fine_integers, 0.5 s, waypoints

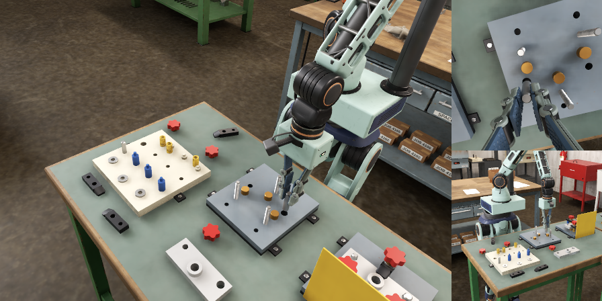R 391 152 952, 0 0 -100, -1 -100 0, 15. Base. Camera 907 434 1543, -55 -53 -65, -73 68 7
39120,15151,95245,-31402,119,3,1465,0,0,0

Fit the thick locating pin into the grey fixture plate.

39171,15164,94098,-31455,259,-42,0,-34,61,-1
